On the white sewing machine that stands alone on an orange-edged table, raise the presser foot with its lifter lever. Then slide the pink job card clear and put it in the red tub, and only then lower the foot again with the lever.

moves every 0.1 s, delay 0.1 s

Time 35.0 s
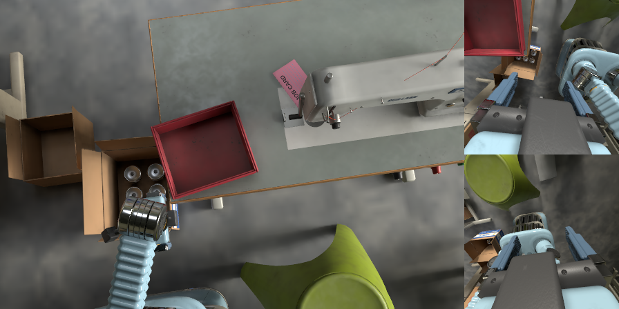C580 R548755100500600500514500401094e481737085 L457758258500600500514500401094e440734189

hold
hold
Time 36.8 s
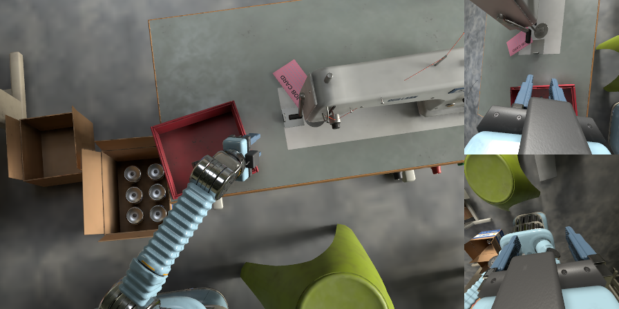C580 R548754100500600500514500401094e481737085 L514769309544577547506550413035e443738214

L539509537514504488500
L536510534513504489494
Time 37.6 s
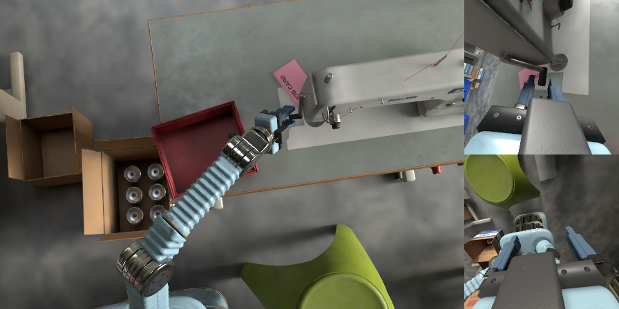C580 R548754100500600500514500401094e481737085 L535779329558558557511564424029e449747234

hold
L499497498500500500483
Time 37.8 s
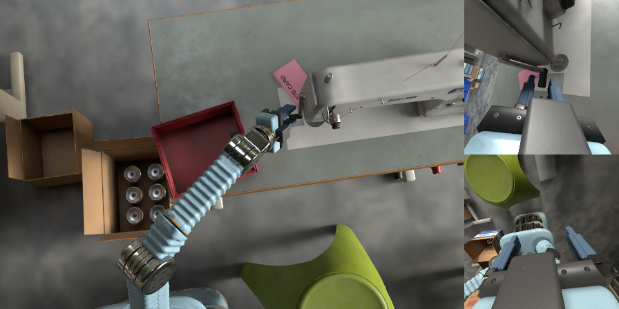C580 R548754100500600500514500401094e481737085 L536780329558558557511564424029e449748235

hold
L499497499
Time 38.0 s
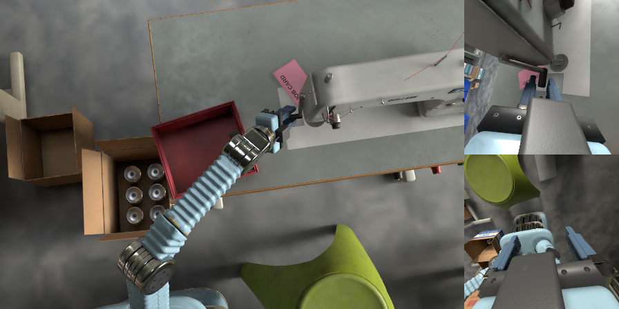C580 R548754100500600500514500401094e481737085 L536780329558558557511564424024e449748235

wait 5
L498497499
L498496498
hold
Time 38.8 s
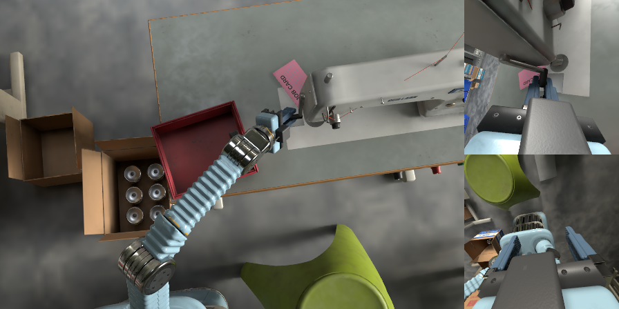C580 R548754100500600500514500401094e481737085 L536779329558558557511564424014e449748235

hold
L499492493
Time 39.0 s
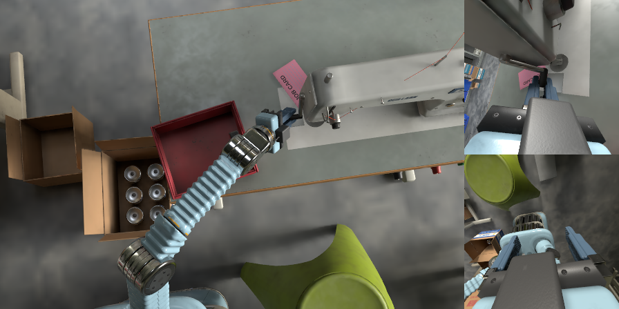C580 R548754100500600500514500401094e481737085 L536779329558558557511564424014e449748234

L500486487
L501479483
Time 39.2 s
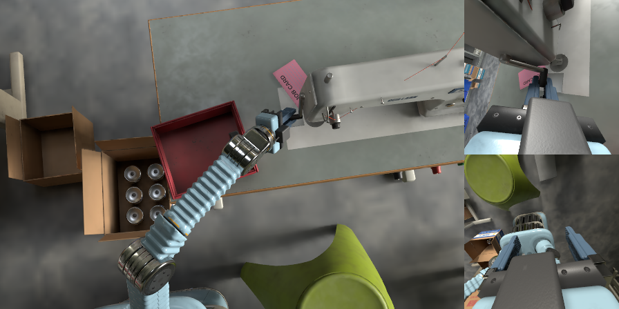C580 R548754100500600500514500401094e481737085 L536779328558558557511564424014e449747234

L501474482
L501470486
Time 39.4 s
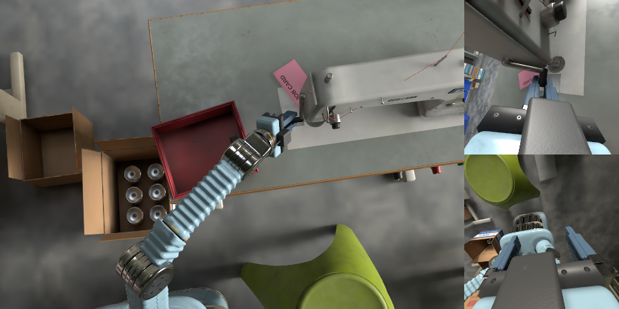C580 R548754100500600500514500401094e481737085 L536776325558558557510564424014e449746232

L500469490
L500471495
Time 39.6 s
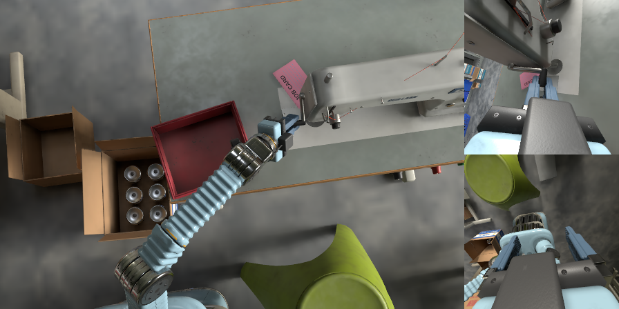C580 R548754100500600500514500401094e481737085 L536770322558558557510564424014e449745230

L499475498
L499482500
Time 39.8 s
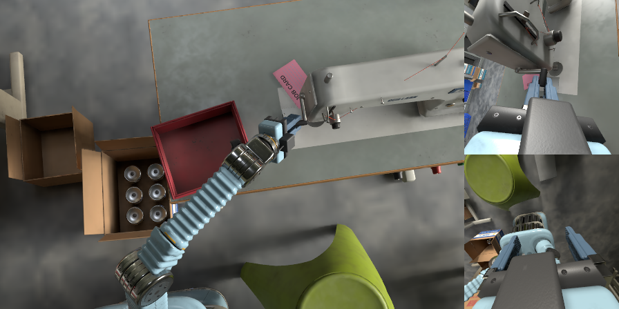C580 R548754100500600500514500401094e481737085 L536765321558558557510564424014e449745229

L499488500501501500516
L500493499
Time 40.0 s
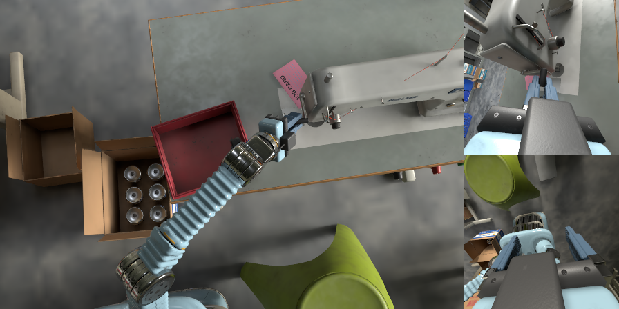C580 R548754100500600500514500401094e481737085 L536761321558558557511564424014e449745230

L500494499501500499500
hold
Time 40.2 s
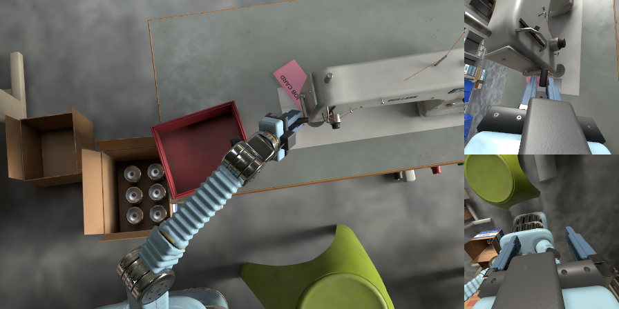C580 R548754100500600500514500401094e481737085 L536760321558558557510564424029e450745230

hold
hold
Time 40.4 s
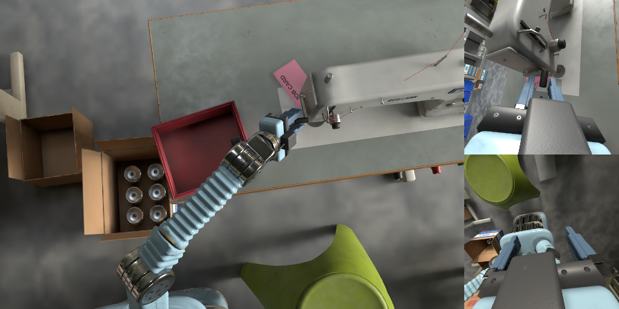C580 R548754100500600500514500401094e481737085 L537760321558558557511564424029e450745230

L492491492
L486485486500499499500
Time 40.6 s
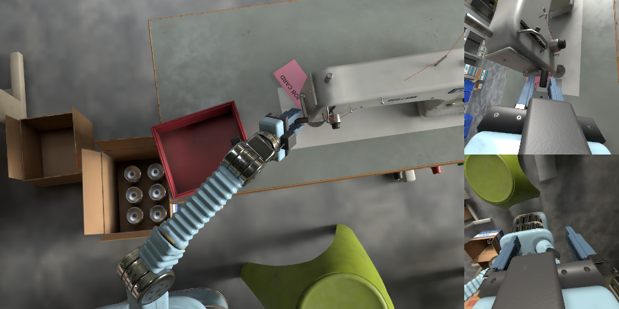C580 R548754100500600500514500401094e481737085 L536760321558558557511564424029e450745230

L485483486498496496500
L489489492495492492500
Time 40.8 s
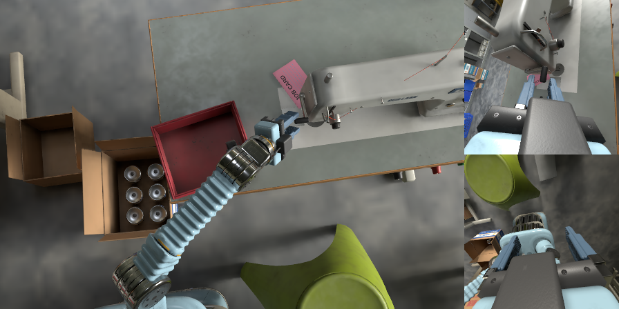C580 R548754100500600500514500401094e481737085 L533756318559557558512564424029e448743227

L493493497494490489500
L494494499494488487500
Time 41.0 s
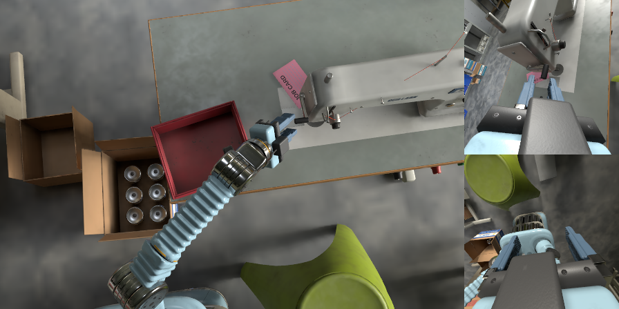C580 R548754100500600500514500401094e481737085 L531755317558556559521560423029e446742224

L493494500493487486500
L492495501493487486500
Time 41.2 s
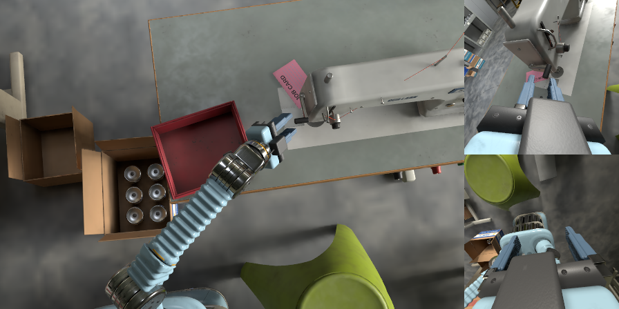C580 R548754100500600500514500401094e481737085 L531754317558553561530556423029e445741222

L492496502493487487500
L491497504493486487500
